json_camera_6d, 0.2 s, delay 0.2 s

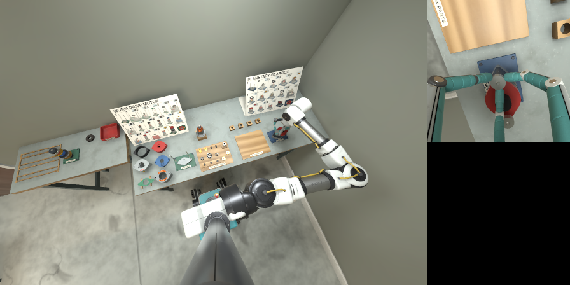R 447 -78 1003, 1 36 93, 44 -84 32, 21, tips 0 -18 198, 14 8 199, -14 9 199. Base. Camera 1009, -1 -36 -93
{"arm": {"position": [0.447, -0.078, 1.003], "rotation": [-0.900, -0.404, 0.163, 0.435, -0.842, 0.319], "gripper": 0.021, "thumb": [0.000, -0.018, 0.198], "index": [0.014, 0.008, 0.199], "middle": [-0.014, 0.009, 0.199]}, "base": [0.000, 0.000, 0.000]}

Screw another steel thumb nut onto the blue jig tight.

{"arm": {"position": [0.446, -0.081, 0.996], "rotation": [-0.900, -0.404, 0.162, 0.435, -0.842, 0.319], "gripper": 0.022, "thumb": [0.000, -0.018, 0.198], "index": [0.015, 0.008, 0.198], "middle": [-0.013, 0.010, 0.199]}, "base": [0.000, 0.000, 0.000]}
